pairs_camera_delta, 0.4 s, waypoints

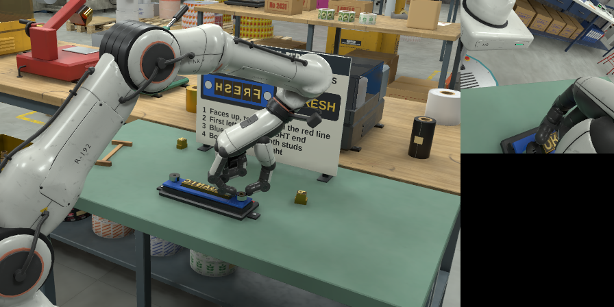R 20 92 1158, -5 93 37, -99 2 -17, 8, tips 24 45 154, 25 85 156, 9 64 90, -14 61 80, -31 60 73. Base. Camera 553, 4 -93 -37

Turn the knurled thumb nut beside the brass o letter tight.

position x=-3 y=+2 z=-1 rotation rx=+1.2 ry=-23.6 rz=-9.2 grip=+6 thumb thumb_x=+0 thumb_y=-4 thumb_z=+0 index index_x=-1 index_y=+5 index_z=+0 middle middle_x=+0 middle_y=+0 middle_z=+2 ring ring_x=+0 ring_y=+0 ring_z=+1 little little_x=+0 little_y=-1 little_z=+2 | base forward=+0 left=+0 turn_left=+0.0
